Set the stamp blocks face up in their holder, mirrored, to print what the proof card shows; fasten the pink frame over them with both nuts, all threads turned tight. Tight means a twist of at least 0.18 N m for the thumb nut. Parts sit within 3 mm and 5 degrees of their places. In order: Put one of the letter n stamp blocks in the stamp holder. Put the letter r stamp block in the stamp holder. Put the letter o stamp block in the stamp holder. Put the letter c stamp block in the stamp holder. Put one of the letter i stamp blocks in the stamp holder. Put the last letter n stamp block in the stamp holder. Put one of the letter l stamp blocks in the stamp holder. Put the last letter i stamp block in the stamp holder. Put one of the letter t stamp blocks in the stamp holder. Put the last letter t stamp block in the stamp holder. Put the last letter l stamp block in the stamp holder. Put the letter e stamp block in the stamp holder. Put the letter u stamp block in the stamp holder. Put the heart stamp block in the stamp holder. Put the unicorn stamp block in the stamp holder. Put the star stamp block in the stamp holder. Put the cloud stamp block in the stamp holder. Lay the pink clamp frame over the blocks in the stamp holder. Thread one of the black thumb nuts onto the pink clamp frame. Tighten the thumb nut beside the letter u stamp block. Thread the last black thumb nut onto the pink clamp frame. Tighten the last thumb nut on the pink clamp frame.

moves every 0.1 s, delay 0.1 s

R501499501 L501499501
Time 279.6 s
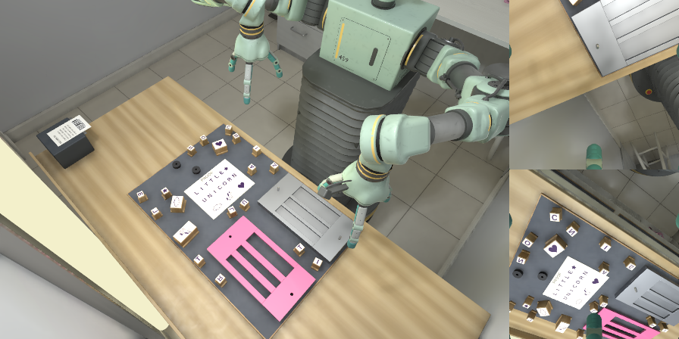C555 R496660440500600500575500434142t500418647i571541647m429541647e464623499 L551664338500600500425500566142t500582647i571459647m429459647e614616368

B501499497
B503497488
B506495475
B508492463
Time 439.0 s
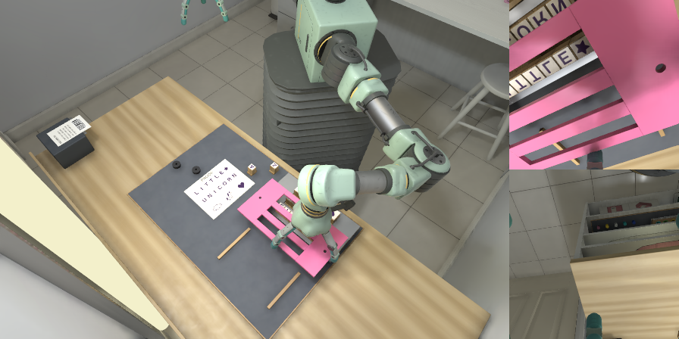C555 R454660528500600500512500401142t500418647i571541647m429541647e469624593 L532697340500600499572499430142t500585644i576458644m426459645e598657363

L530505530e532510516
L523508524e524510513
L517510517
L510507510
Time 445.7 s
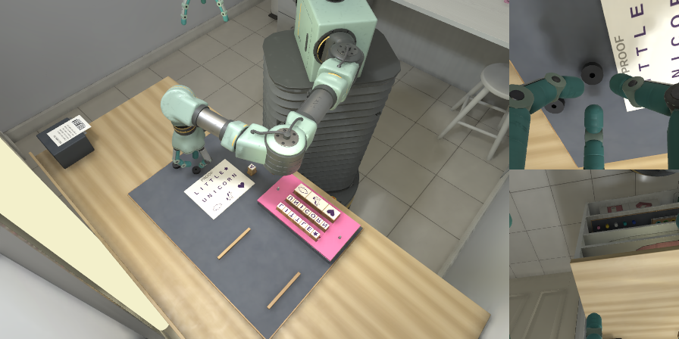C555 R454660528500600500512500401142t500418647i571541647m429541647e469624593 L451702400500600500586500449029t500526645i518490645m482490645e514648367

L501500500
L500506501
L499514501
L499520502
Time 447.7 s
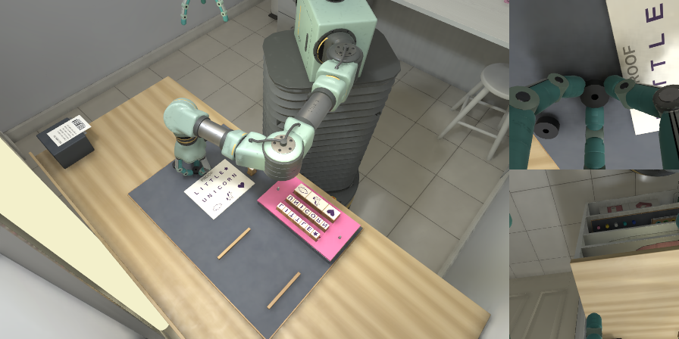C555 R454660528500600500512500401142t500418647i571541647m429541647e469624593 L451712400500600500586500449020t500518646i515491646m484491646e514652367

L520459495499497500500
L532460491500495500500
L542465486500494500500
L552473483500492500500
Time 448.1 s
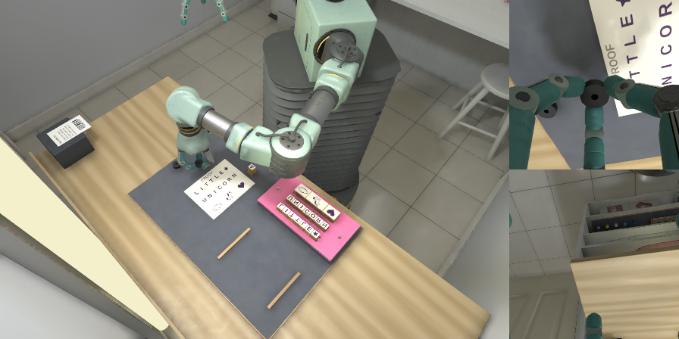C555 R454660528500600500512500401142t500418647i571541647m429541647e469624593 L458700398500600500588500452020t500518646i515491646m484491646e522647364

L559481480500491500500
L564488479500490500500
L567494478500489499500
L566497479500489499500
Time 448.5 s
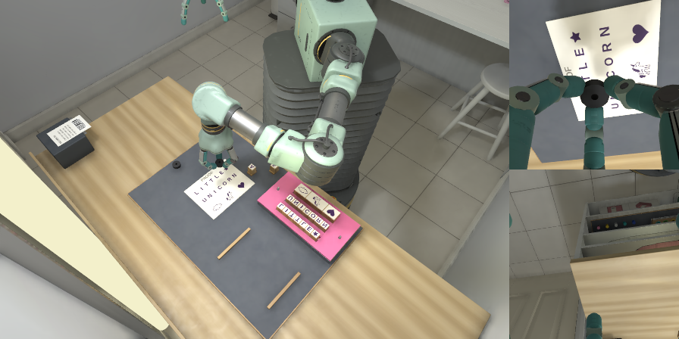C555 R454660528500600500512500401142t500418647i571541647m429541647e469624593 L477694391499600500592501461020t500518646i515491646m484491646e541647357

L564499479500490499500
L560500481500491500500
L555501482500491500500
L549502485500492499500
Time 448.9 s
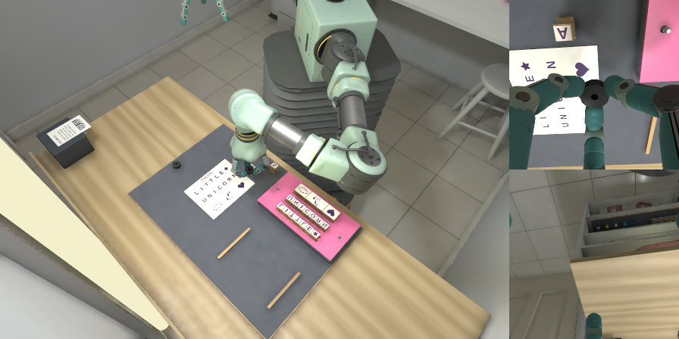C555 R454660528500600500512500401142t500418647i571541647m429541647e469624593 L497694384499600500596500472020t500518646i515491646m484491646e562650355

L543503487500493499500i490507495m510506495e544511502
L535505489500495499500e537511504
L526507492500496500500e528510505
L516505496e516505504
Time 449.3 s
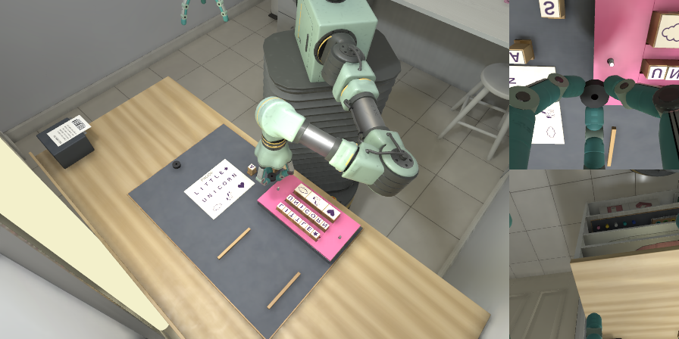C555 R454660528500600500512500401142t500418647i571541647m429541647e469624592 L511695380500600500598500479020t500518646i515491646m484491646e576654356

Le506502502
L503500500
hold
hold
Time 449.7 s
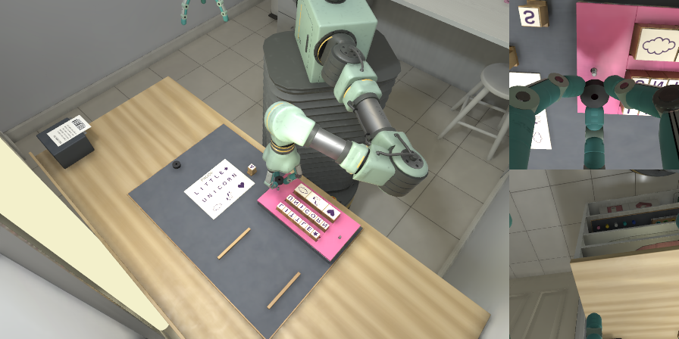C555 R454660528500600500512500401142t500418647i571541647m429541647e469624592 L514697379500600500598500481020t500518646i515491646m484491646e579654357

hold
L500505501
L500512502
L500517502
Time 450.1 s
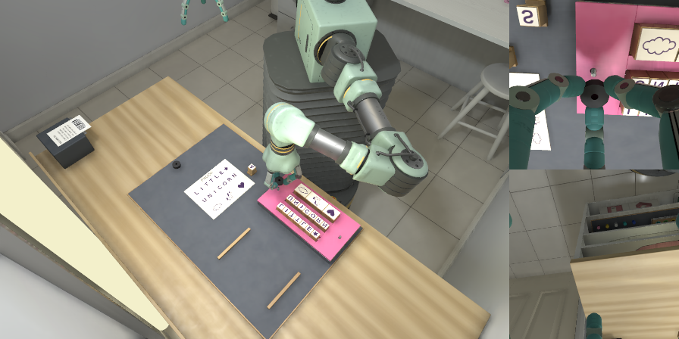C555 R454660528500600500512500401142t500418647i571541647m429541647e469624592 L514698379500600500598500481020t500518646i515491646m484491646e579655357

L501517502
L501513501
L501510501
L501507501
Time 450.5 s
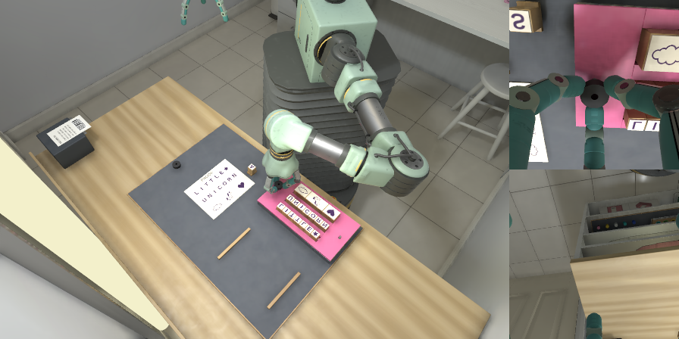C555 R454660528500600500512500401142t500418647i571541647m429541647e469624592 L514704379500600500598500481020t500518646i515491646m484491646e580655357

L501506501500503500500
L501503501500523500500
L501501501500546500500
L501499501500564500500e498498501
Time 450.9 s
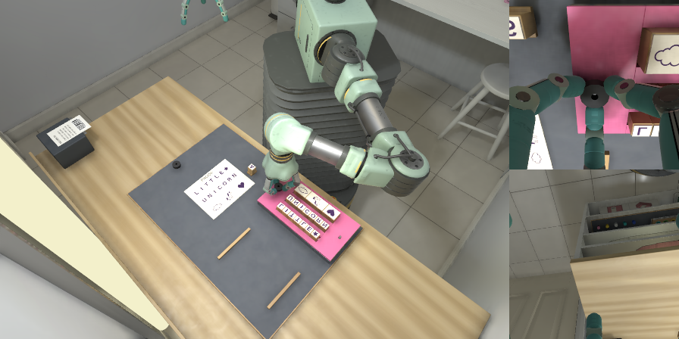C555 R454660528500600500512500401142t500418647i571541647m429541647e469624593 L514706379500600500592500462020t500518646i515491646m484492646e580655357

L501499501500572500500
L501499501500574501500
L501499501500575501500
L501499501500576501500e499497499
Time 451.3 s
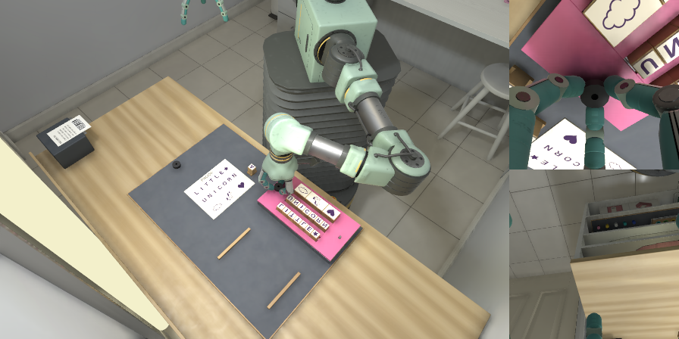C555 R454660528500600500512500401142t500418647i571541647m429541647e469624592 L514706379500600500535500406020t500518646i515491646m484492646e580654357

L501499501499576500500
L501499500499576500500
L501499500499575500500
L501499500500575500500e498498499
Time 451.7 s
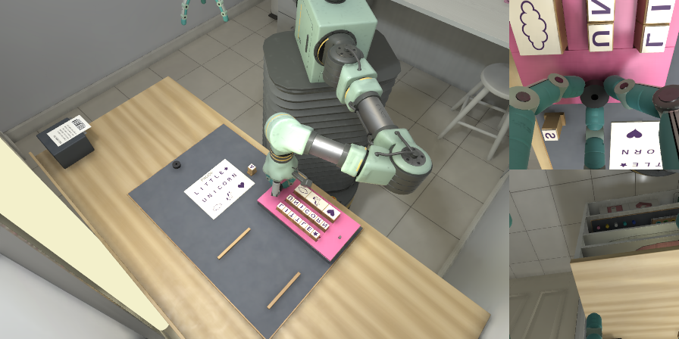C555 R454660528500600500512500401142t500418647i571541647m429541647e469624592 L514706379500600500453500412020t500518646i515491646m484491646e580652357

L501499500500575500500
L501499500500575500500
L501499500500575500500
L501499501500575500500e498497499
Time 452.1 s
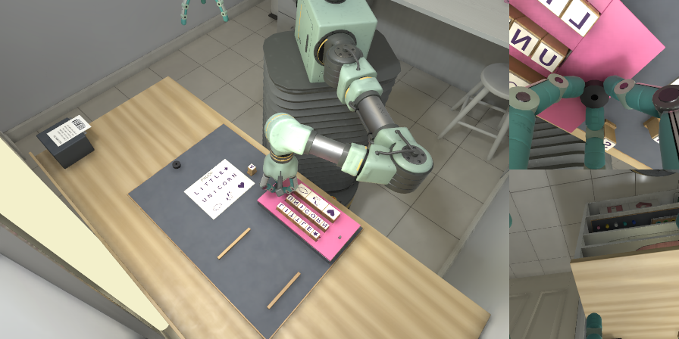C555 R454660528500600500512500401142t500418647i571541647m429541647e469624592 L514706379500600500403500477020t500518646i514491646m484492646e581651357

L500499501500576500500t500491496i492508496
L500499501500576501500
L500499501500576501500
L500499500500575500500e497499499
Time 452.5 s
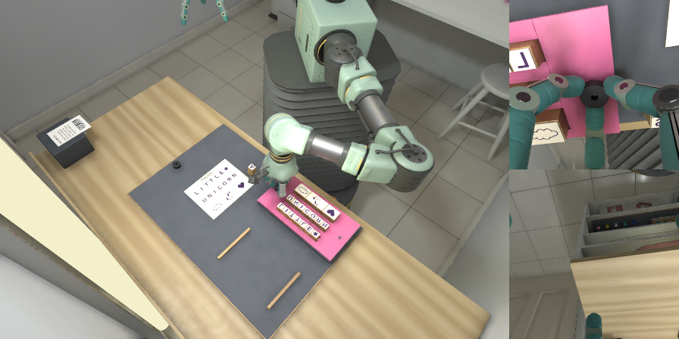C555 R454660528500600500512500401142t500418647i571541647m429541647e469624592 L514706379500600500419500558020t500518646i515491646m484491646e581650357

L500499501500575500500
L500499501500575500500
L500499501500575500500
L500499501500575500500
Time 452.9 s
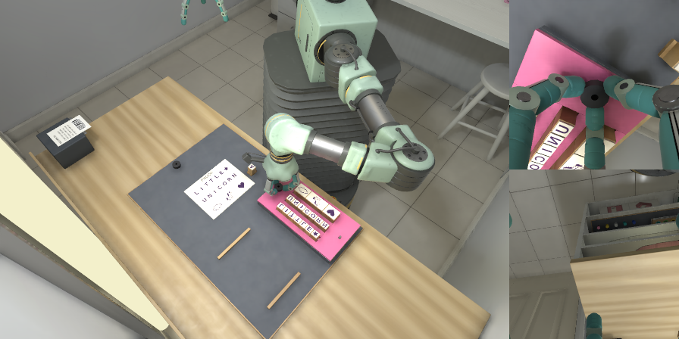C555 R454660528500600500512500401142t500418647i571541647m429541647e469624592 L514706379500600500489500599020t500518646i515491646m484491646e581649357

L500499501500576500500e498499499
L501499501500576500500
L501499501500572500500
L501499501500552500500
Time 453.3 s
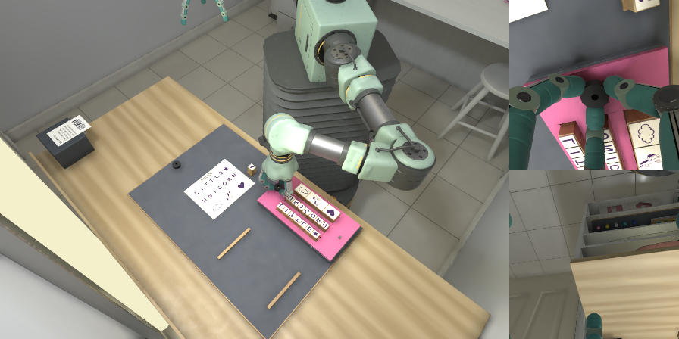C555 R454660528500600500512500401142t500418647i571541647m429541647e469624592 L514706379500600500567500574020t500518646i515491647m484492646e581648357

hold
hold
hold
hold
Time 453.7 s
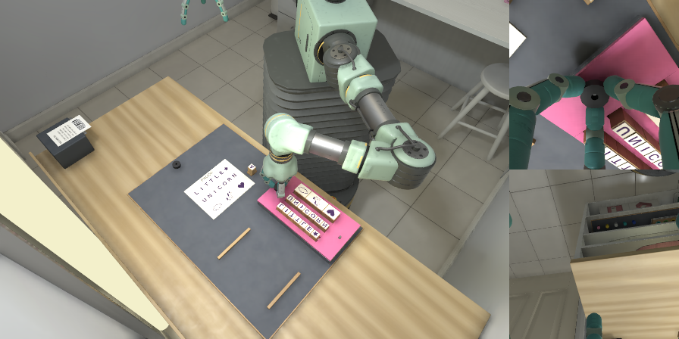C555 R454660528500600500512500401142t500418647i571541647m429541647e469624592 L514706379500600500583500555020t500518646i515491647m484491646e581648357

hold
L501499501500498500500t500496499i495504498m506502498
L501498501500493500500t500501500i499500500m500501500
L501498501500473500500t500501500i501499500m499499500
L501498501500451500500t500502500i502499500m498499500
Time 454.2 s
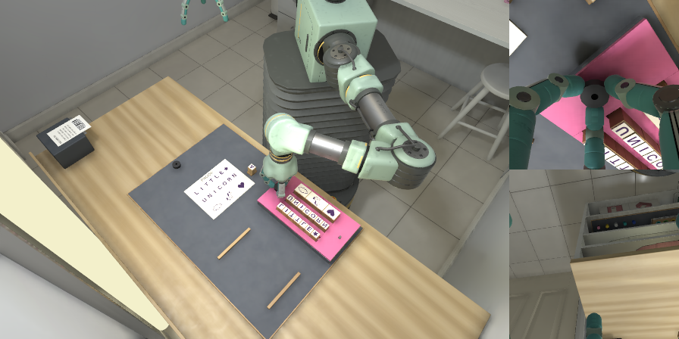C555 R454660528500600500512500401142t500418647i571541647m429541647e469624592 L514706379500600500578499562023t500520647i516491647m483491647e581648357

L501499501500434500500t500502500i502499500m498499500e497506499
L501499501499427500500
L501499501500425500500m499500500
L501498501500425500500i502499500
